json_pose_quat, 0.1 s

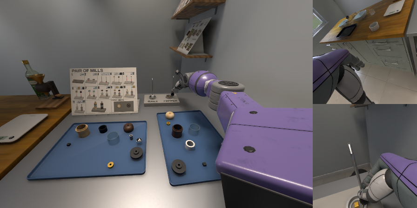R 530 -770 998, 64 9 -77, 16 -99 2, 0, tips 15 35 125, 17 52 126, 7 44 69, -10 41 61. L 328 498 1136, 0 0 -100, -100 0 0, 96, tips 15 12 123, 21 -106 124, 4 -106 125, -13 -107 122. Base. Head -52 31. Camera 140 -71 1343, 53 -67 -51, -78 -62 0
{"right": {"position": [0.530, -0.770, 0.998], "rotation": [0.017, -0.936, -0.081, -0.342], "gripper": 0.000, "thumb": [0.015, 0.035, 0.125], "index": [0.017, 0.052, 0.126], "middle": [0.007, 0.044, 0.069], "ring": [-0.010, 0.041, 0.061]}, "left": {"position": [0.328, 0.498, 1.136], "rotation": [0.001, 0.707, -0.707, 0.001], "gripper": 0.096, "thumb": [0.015, 0.012, 0.123], "index": [0.021, -0.106, 0.124], "middle": [0.004, -0.106, 0.125], "ring": [-0.013, -0.107, 0.122]}, "base": [0.000, 0.000, 0.000], "head": [-0.900, 0.539]}

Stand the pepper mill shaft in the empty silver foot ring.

{"right": {"position": [0.541, -0.764, 0.997], "rotation": [0.033, -0.935, -0.098, -0.340], "thumb": [0.016, 0.041, 0.123], "index": [0.017, 0.048, 0.124], "ring": [-0.010, 0.041, 0.062]}, "head": [-0.898, 0.539]}
